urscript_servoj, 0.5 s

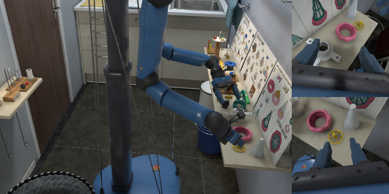R joints 30 -13 97 44 -71 101, 435 -253 894, 55 44 -71, 63 -78 0, 44. L joints -5 -13 95 54 -56 105, 442 37 918, 44 -70 -56, -85 -53 0, 94. Torso joints 819. Base. Camera 147 -1222 1689, -9 84 -53, 99 12 2
servoj([0.5301, -0.2228, 1.6941, 0.7712, -1.2438, 1.7616]) # right
rq_move(134) # right
servoj([-0.0810, -0.2231, 1.6640, 0.9361, -0.9767, 1.8403]) # left
rq_move(0) # left
set_torso([0.819])
set_base([0.000, 0.000, 0.0000])

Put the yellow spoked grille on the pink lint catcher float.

servoj([0.3550, -0.2667, 1.7093, 0.7292, -1.0547, 1.9327]) # right
set_base([0.000, 0.000, 0.0003])
